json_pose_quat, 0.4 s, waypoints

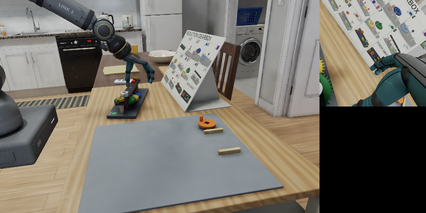R 499 112 130, 0 0 -100, 97 24 0, 70, tips 13 -2 105, 20 80 105, 6 81 105. Base. Camera 449 -686 363, 14 91 -39, 98 -17 -4
{"arm": {"position": [0.499, 0.112, 0.130], "rotation": [0.000, -0.615, -0.789, -0.001], "gripper": 0.070, "thumb": [0.013, -0.002, 0.105], "index": [0.020, 0.080, 0.105], "middle": [0.006, 0.081, 0.105]}, "base": [0.000, 0.000, 0.000]}

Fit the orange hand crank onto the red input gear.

{"arm": {"position": [0.626, 0.003, 0.103], "rotation": [0.000, -0.731, -0.682, -0.001]}}
